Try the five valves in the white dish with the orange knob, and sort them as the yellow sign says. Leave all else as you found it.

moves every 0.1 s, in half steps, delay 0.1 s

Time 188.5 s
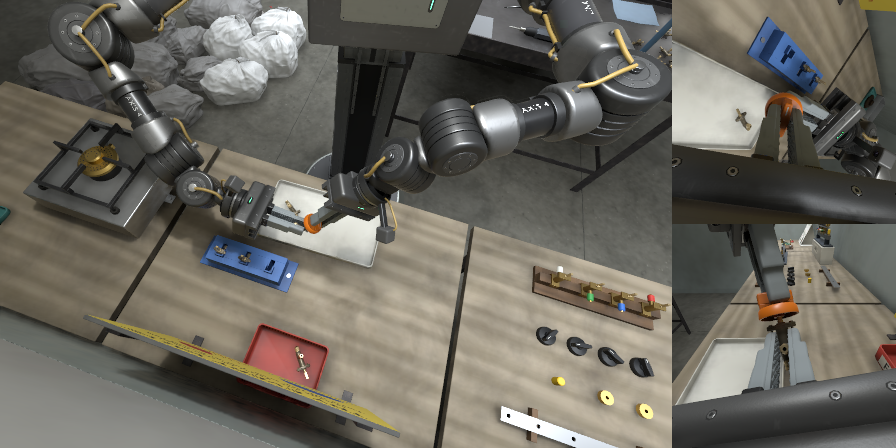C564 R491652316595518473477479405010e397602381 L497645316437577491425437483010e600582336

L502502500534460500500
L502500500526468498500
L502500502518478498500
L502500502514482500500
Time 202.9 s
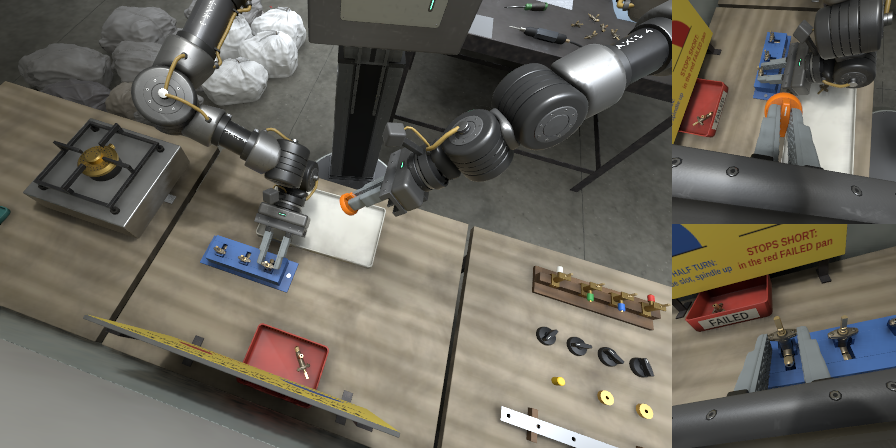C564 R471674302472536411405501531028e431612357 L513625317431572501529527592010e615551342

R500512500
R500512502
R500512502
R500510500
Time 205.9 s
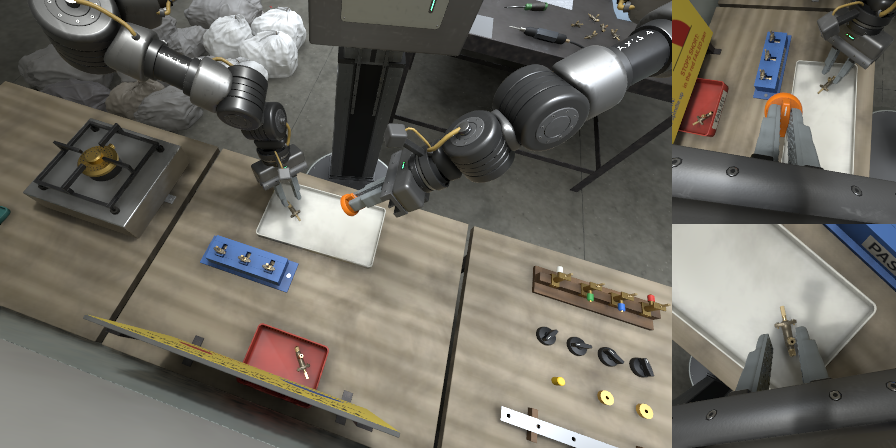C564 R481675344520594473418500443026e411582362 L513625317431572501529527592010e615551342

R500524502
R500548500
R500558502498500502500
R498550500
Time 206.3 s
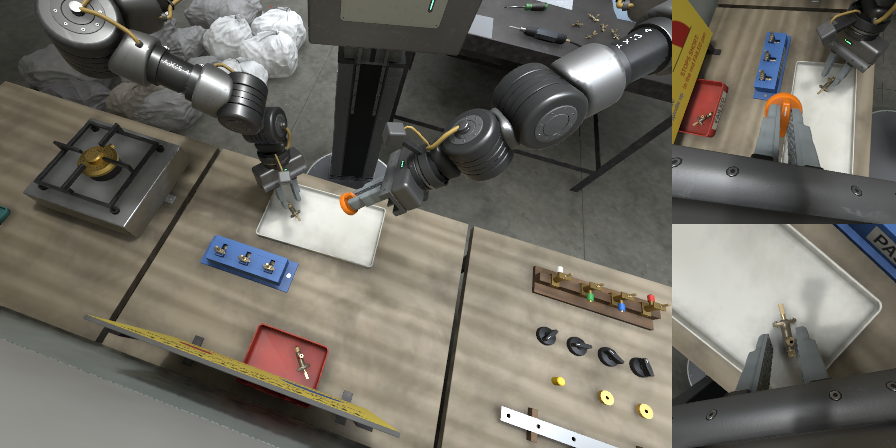C564 R481681345520594473418500443026e412588363 L513625317431572501529527592010e615551342

R500534502
R500516500
hold
hold
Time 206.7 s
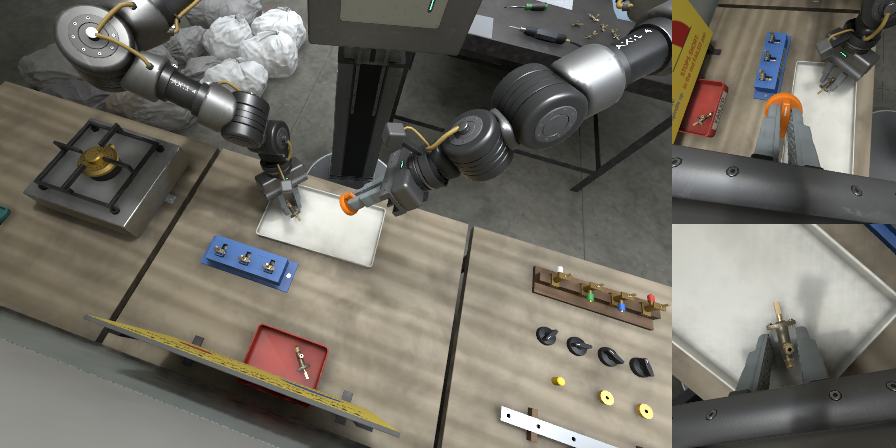C564 R481687345519594472418499443026e412592363 L513625317431573501529527592010e615551342

hold
R500500502500502500474
hold
hold
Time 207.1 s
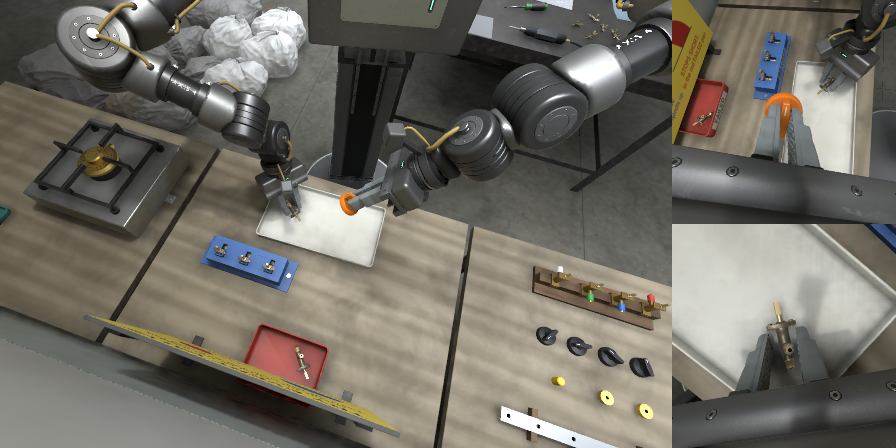C564 R481687345519594471418499443019e412592363 L513625317431573501529527592010e615551342

R500500500
hold
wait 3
R504464494496488492500
R508428490490476482500
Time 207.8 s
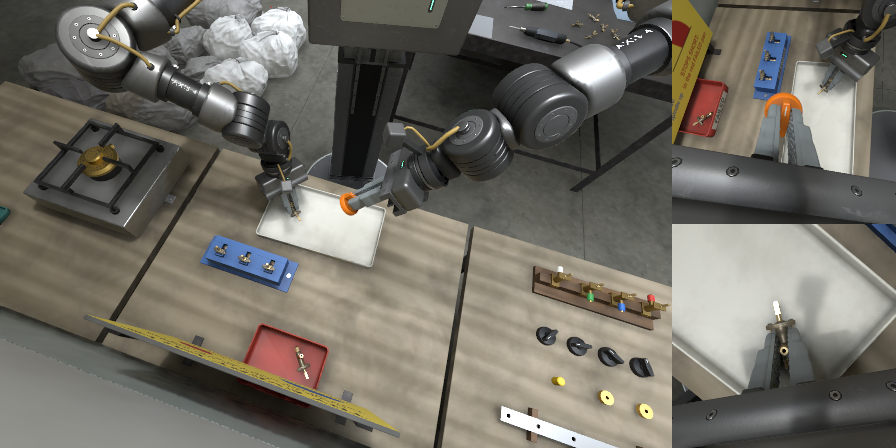C564 R481687345519594472418500443010e410591364 L513625317431572501529527592010e615551342

R514408480482464470500
R518412472474454462500e413488592 L496502502
R524420452466448456500e430504586 L490518500500500504500
R528428434458448454500e450516568 L482538496502500506500
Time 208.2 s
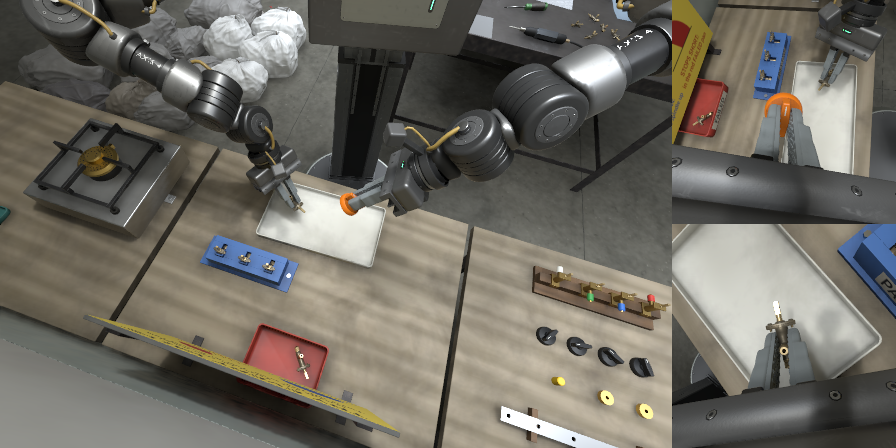C564 R484669340547582468437506422010e395588380 L513626317431572501529527592010e615552341

R530438422454452454500 L480552494502500508500
R528440418450456454500 L480552492502502508500
R528442418448458454500 L480550494500502508500
R524444426448464456500 L480544496500502508500
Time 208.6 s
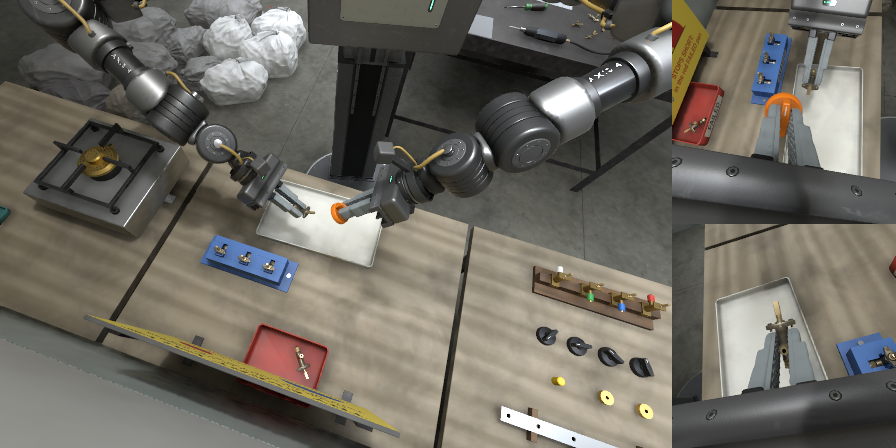C564 R490656324580551468467492406010e393594384 L509636316427568502528527592010e612563339

R514464454466480472500 L486528500
R506486482486492488500 L496512500
hold
L502498502
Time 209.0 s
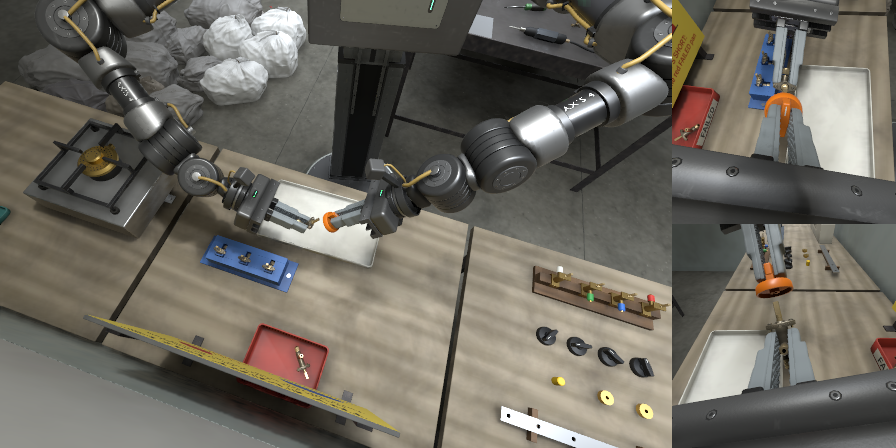C564 R493650316591530472478478405010e395598382 L506641315425566503528528592010e611567338

hold
hold
hold
R502502500 L500498498
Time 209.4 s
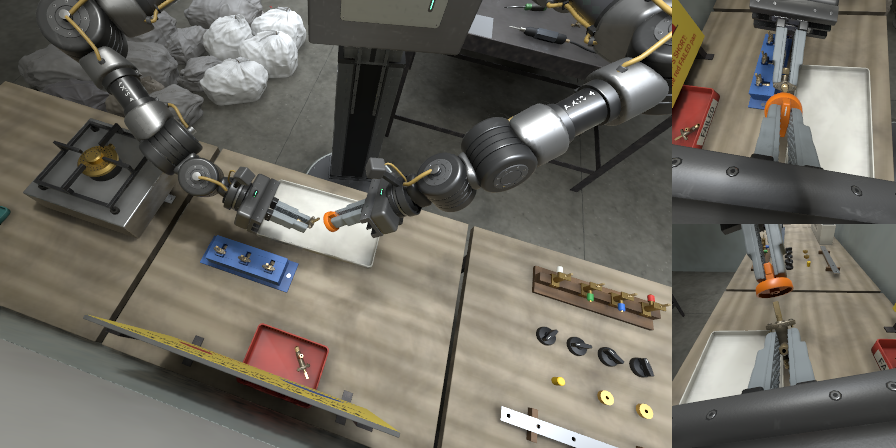C564 R493650316591530472478478405010e395598382 L506641315425566503528528592010e611567338

L500498500
hold
hold
hold
L496500500502500504500
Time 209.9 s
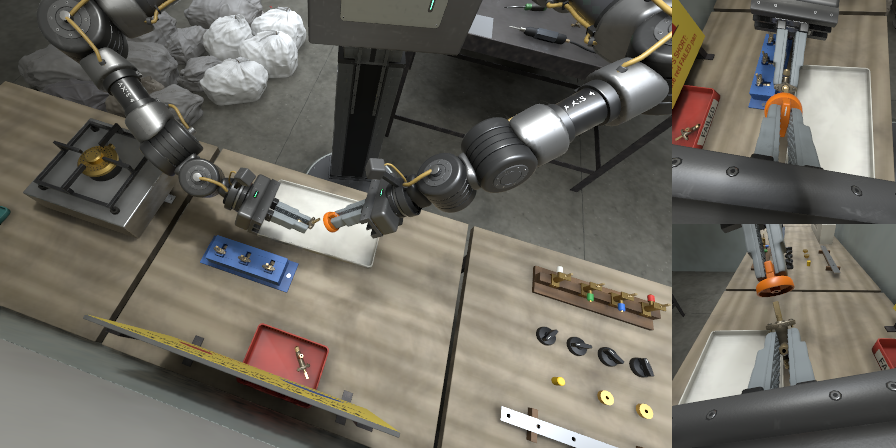C564 R493651316591531472478478405010e395599382 L506641315425566503528528592010e611567338

L492500502504500512500
L488502504506500516500
L488502504506502518500
L488500504506502520500
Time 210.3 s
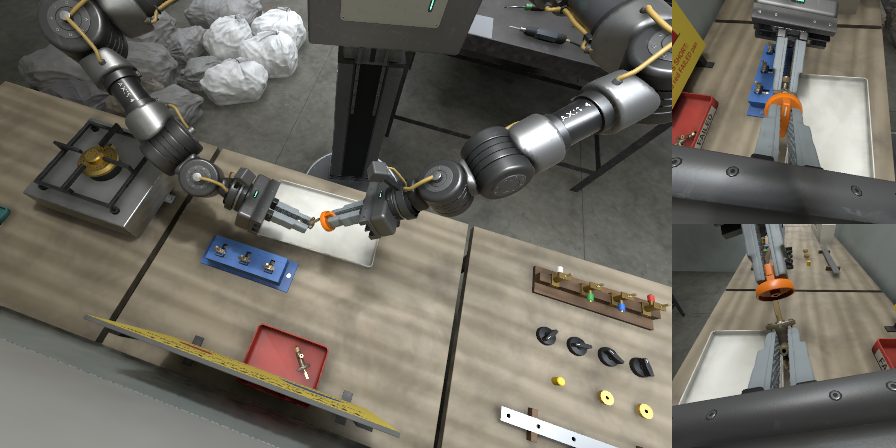C564 R493651316591531472478478405010e395599382 L504641316419559505526527593010e613573337

L486498504508502520500
L488500504506502516500
L492502502
L494504500
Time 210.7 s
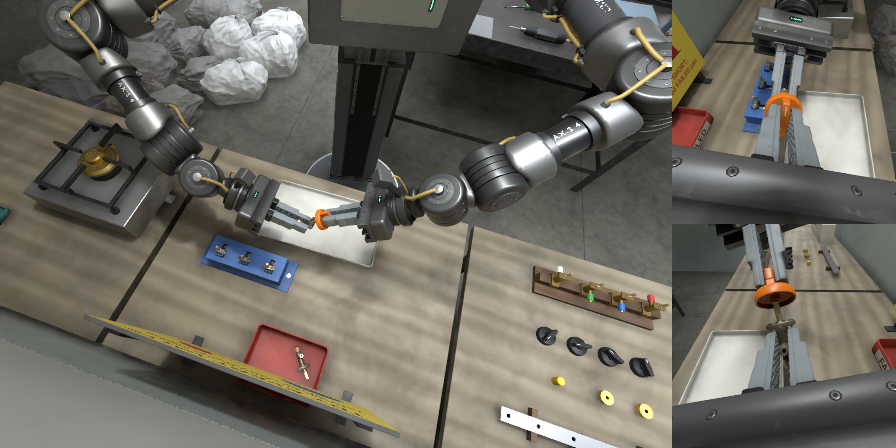C564 R493651316591531472478478405010e395599382 L502641316414550508524526593010e614579337

L494500500
L494498500
R504498500 L494498504
L494498508
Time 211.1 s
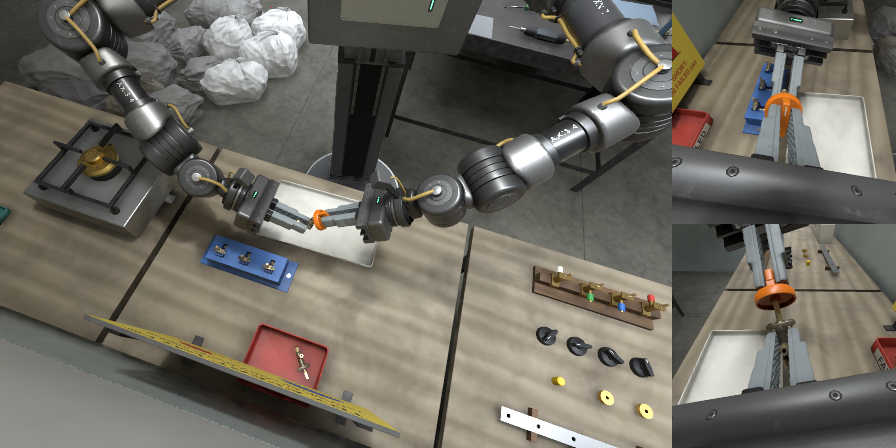C564 R493651316591531471477478405010e395599382 L501641316414550508524526593010e613579337

L492498508500498498500
L490496504498498492500
L488496504496498484500e470456498
L488498504496496476500e456446498
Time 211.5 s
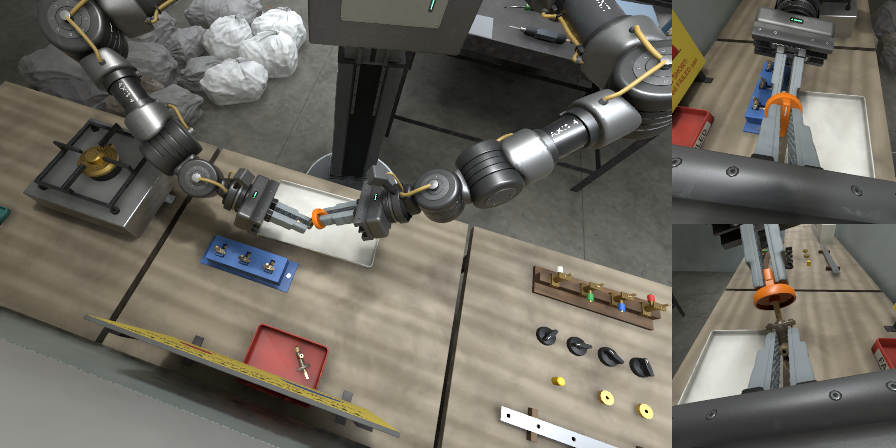C564 R493651316591530472478478405010e395599382 L500641317417555506524526594010e611575337

L490500504494494470500
L492502504494494470500
L496506502496496480500
L496510500498498492500
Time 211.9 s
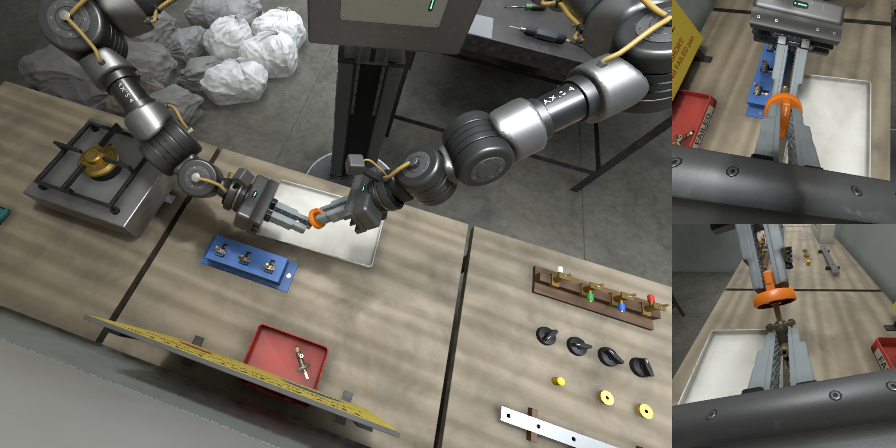C564 R492651316591531471478478405010e395598382 L499641317428570501525525594010e603565337

L496514498500500498500
R508496500498500498500 L494514500
L492516500
R506490502 L488516502
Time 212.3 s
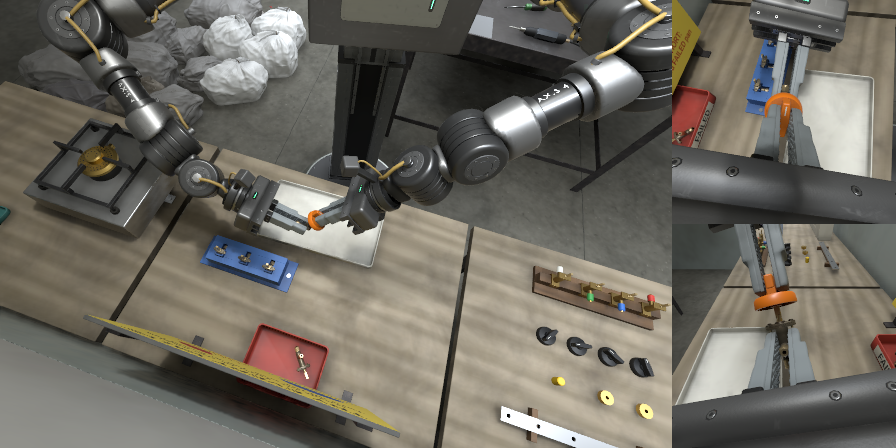C564 R492652316590532471477478405010e395599382 L498642317429570501525525594010e601565337

L488516502
L488518500
L486520500
L484520500
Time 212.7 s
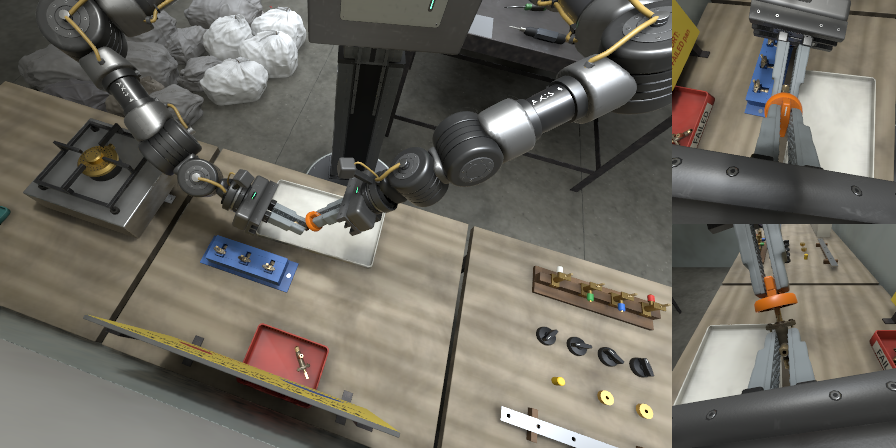C564 R492652316590532471477478405010e395598382 L497644317429570501525525594010e600567337

L486518502
L486518502
L484520502
L484520502
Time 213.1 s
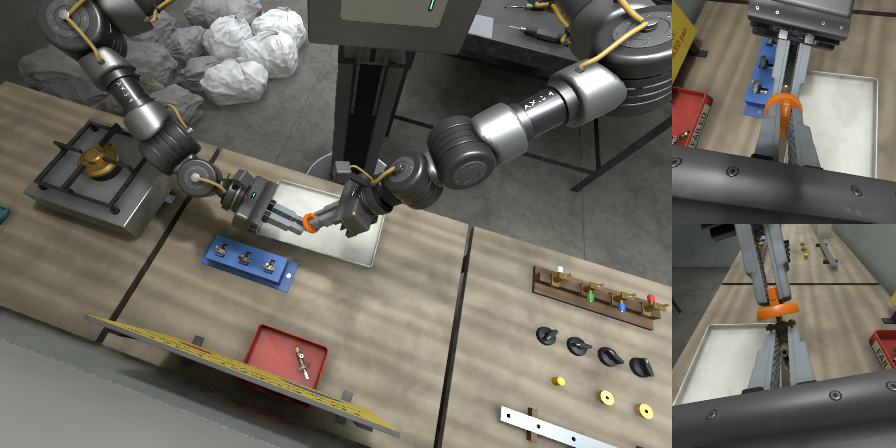C564 R491653316589533470476478405010e395598383 L496645317429571501525524594010e599568337

L482522502
R502498500500500500500 L502498502
hold
hold
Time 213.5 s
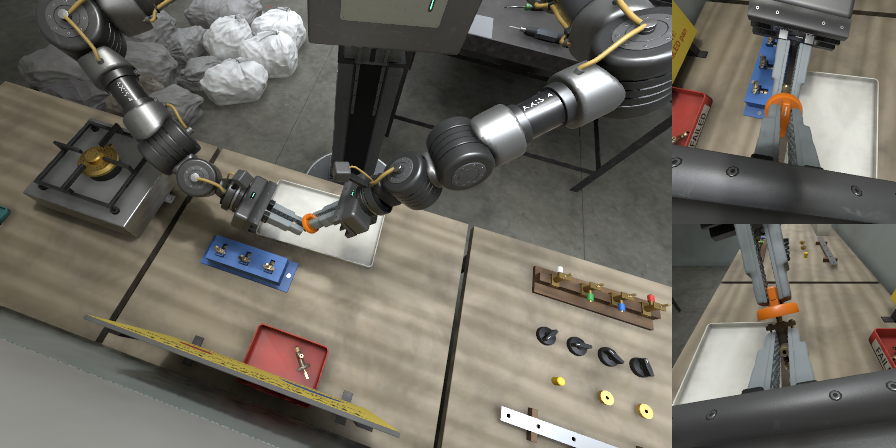C564 R491653316589534470477478405010e395598383 L496645317429570500525525594010e599568337

hold
L498500500
hold
L500500502510488500500
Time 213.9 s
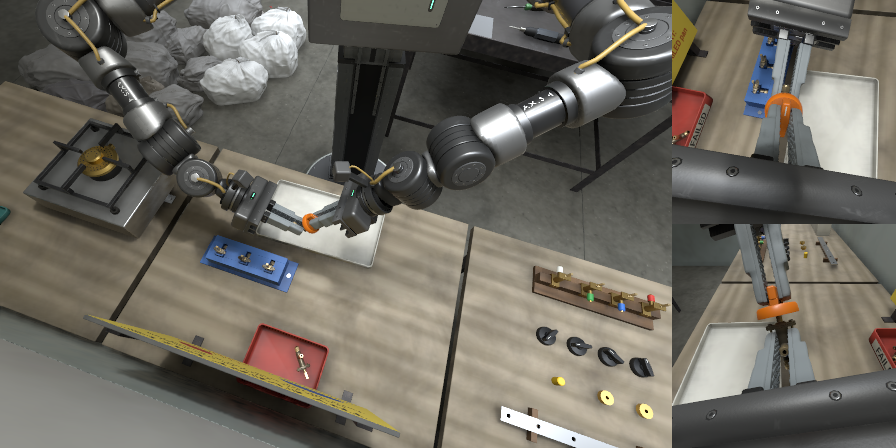C564 R491653316589534470476478405010e395598383 L496646317429571501525524594010e599568337

L500500502534458500500
L500500500558432500500
L500502498570418502500
L500502498566424502500
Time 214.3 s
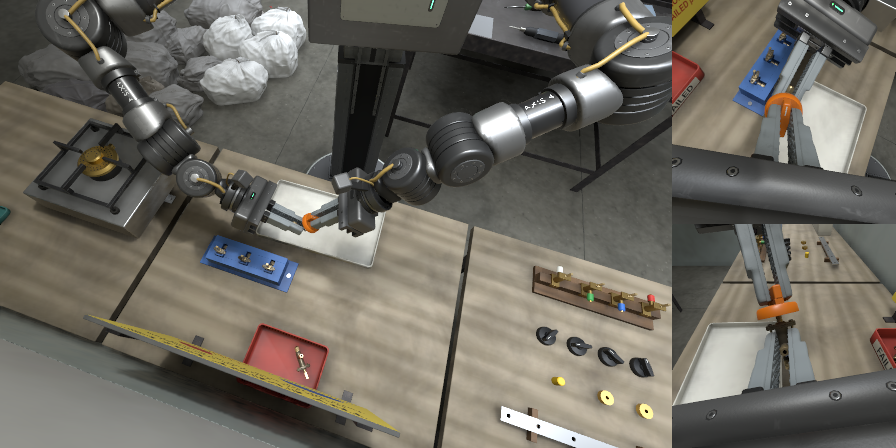C564 R491653316589534471477479405010e395598383 L496645317430571497486491599010e601573336

L500502500546444502500
L500500500532462502500
L500500500526470502500
L500500500524472500500
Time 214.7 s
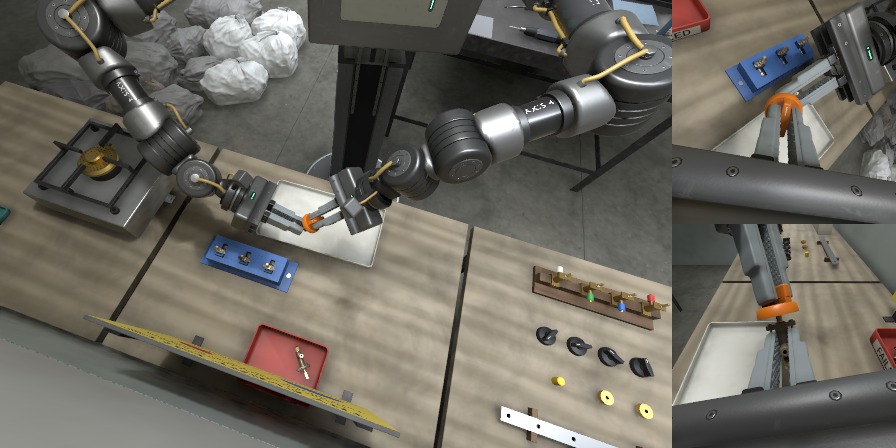C564 R491653316589534471477479405010e395598383 L496646316430571494457465583010e602576336

L500500500522472500500
L500502500526468500500
Re500500500 L500502500536458502500e498508500
L500502500544448502500
